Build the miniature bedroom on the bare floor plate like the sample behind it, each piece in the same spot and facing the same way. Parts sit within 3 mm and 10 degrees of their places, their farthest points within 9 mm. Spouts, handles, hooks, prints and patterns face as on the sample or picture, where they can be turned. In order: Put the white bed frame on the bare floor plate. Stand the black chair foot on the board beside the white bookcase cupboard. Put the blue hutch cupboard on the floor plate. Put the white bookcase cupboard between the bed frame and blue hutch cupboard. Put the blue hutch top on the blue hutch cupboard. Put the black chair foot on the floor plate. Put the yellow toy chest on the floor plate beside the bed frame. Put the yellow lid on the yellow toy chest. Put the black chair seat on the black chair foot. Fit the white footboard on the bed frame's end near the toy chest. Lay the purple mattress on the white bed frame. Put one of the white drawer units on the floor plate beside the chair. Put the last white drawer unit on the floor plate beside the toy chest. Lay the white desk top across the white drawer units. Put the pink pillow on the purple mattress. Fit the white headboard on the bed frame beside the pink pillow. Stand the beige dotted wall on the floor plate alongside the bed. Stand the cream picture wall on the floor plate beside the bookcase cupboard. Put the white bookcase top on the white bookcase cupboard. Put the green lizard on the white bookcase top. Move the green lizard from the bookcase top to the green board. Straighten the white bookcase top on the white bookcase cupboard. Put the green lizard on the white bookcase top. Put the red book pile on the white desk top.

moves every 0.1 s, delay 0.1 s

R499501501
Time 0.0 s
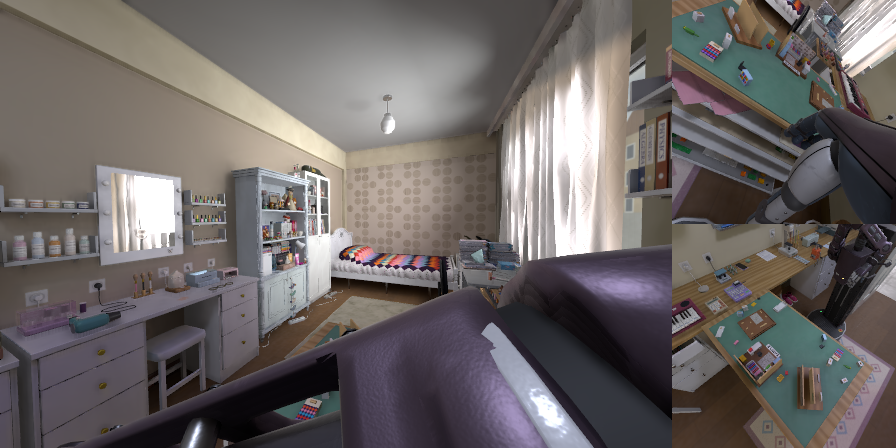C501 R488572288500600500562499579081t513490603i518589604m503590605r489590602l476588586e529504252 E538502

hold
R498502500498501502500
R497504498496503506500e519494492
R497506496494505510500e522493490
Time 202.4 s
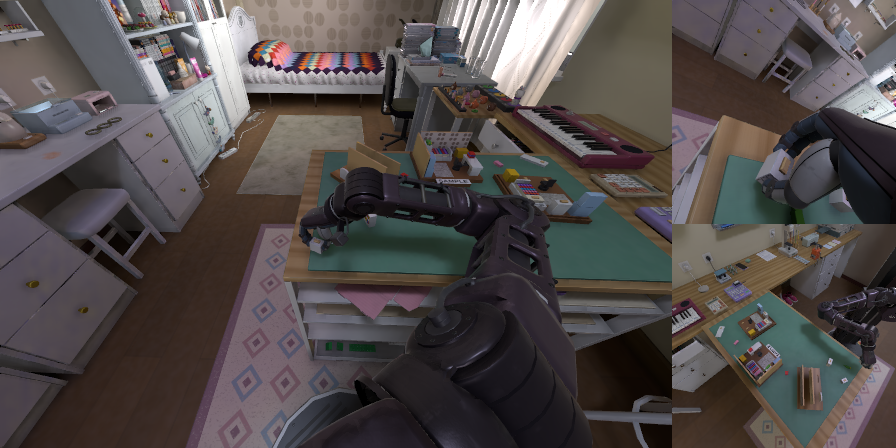C545 R492598334500600500411500546025t513520604i520558605m505558605r492534551l482533546e578570319 E462546

hold
Rr500501498l500501498
R499501500
hold
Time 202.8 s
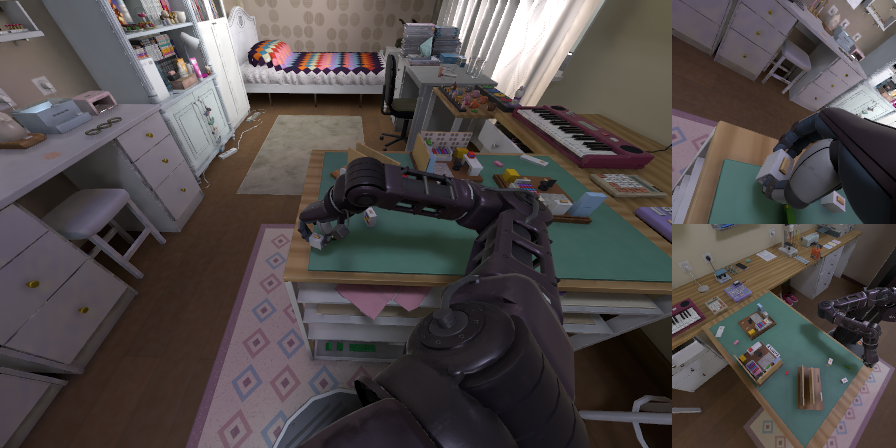C545 R492595334500600500411500546025t513520604i520558605m505558605r492534548l482534544e578567320 E462546

B499497500
Rr499501499l500501500 B497490500
B494479500
B490468500
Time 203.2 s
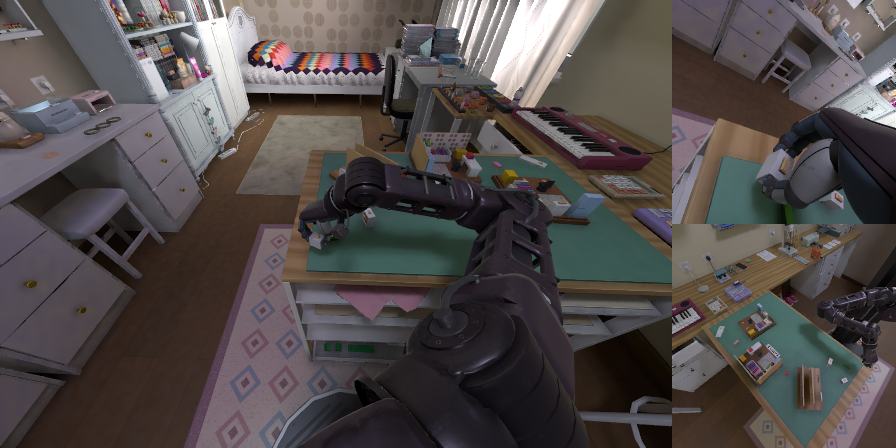C545 R492595335500600500411500546025t513520604i520558605m505558605r491535547l482535543e579567320 E462546

B487459500
B484451500
B483447500
B482443500
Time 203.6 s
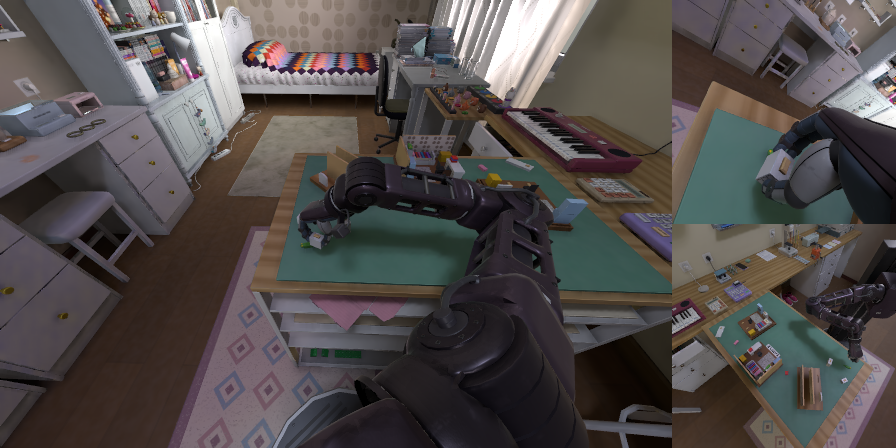C545 R492595335500600500411500546025t513520604i520558605m505558605r491535547l482535543e578567320 E462546

B482443500
B482444500
B484449501
B486455501
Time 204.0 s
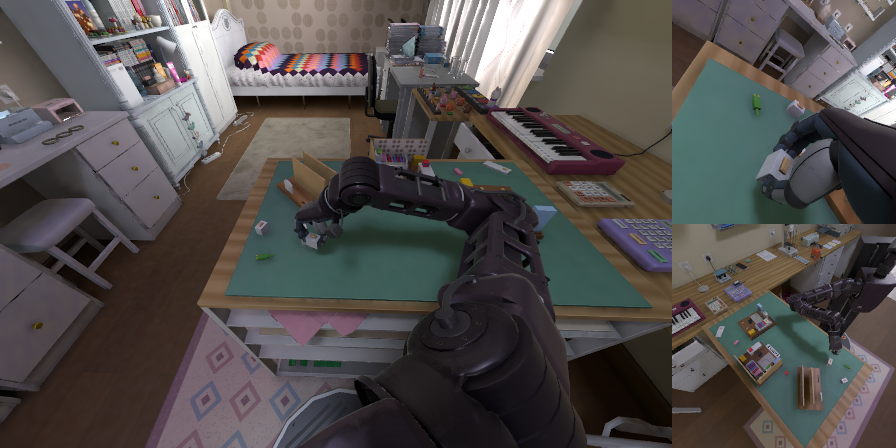C545 R488595334500600500411500546025t513520604i520558605m505558605r491535547l482535543e568570320 E462546

B488462500
B491471500
B494482500
B498492500
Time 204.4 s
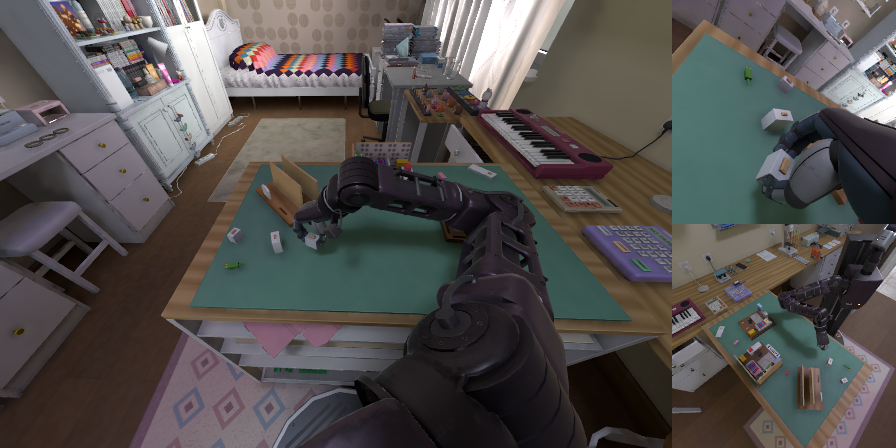C545 R488595334500600500411500546025t513520604i520558605m505558605r491535547l482535543e568570321 E462546

R495501499
hold
hold
hold
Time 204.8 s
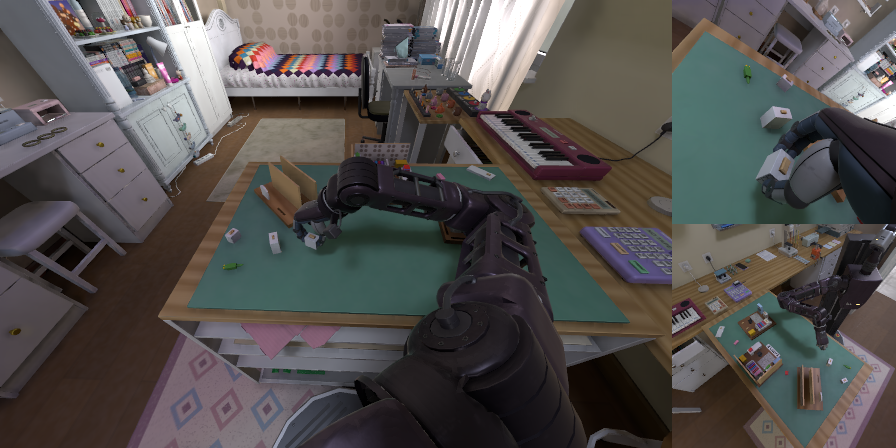C545 R488595334500600500411500546025t513520604i520558605m505558605r491535547l482535543e571571322 E462546

R510500505500503500500t500513497i499493499m501493497r500501500
R521499511500507500500
R531498515500510500500
R537499518500511500500
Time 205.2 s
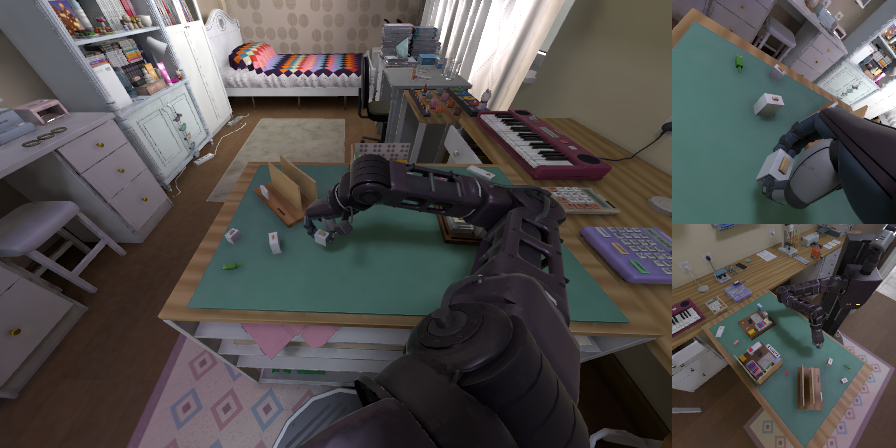C545 R495594337500600500414500552025t513520604i519557605m506557605r491536547l482535543e576565319 E462546

R543498519500512499500e532408457
R545497520500513499500
R546498521500513500500
R546499521500513500500
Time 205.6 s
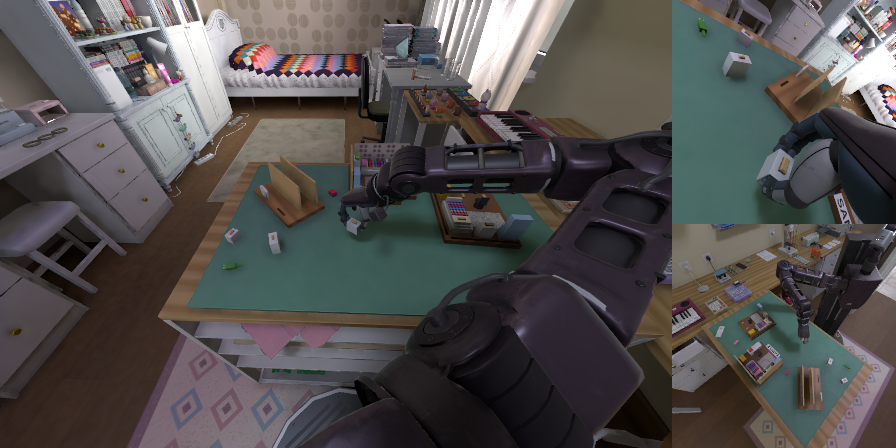C545 R515593345500600500425500566025t512520604i519557605m506557605r491536547l482535543e588536305 E462546

R546498521501513499500
R545498520501513499500
R545498520500513499500
R545499520500513499500
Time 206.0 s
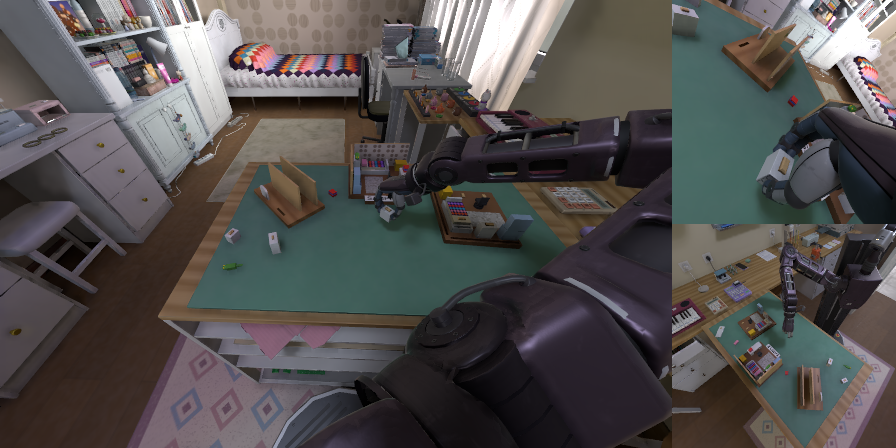C545 R539591355500600501441500581025t512520604i519557605m506557605r491536547l482535543e591521292 E462546

R546499520500513499500
R546499520500513499500
R545498520500514499500t502514497
R544498519500513499500
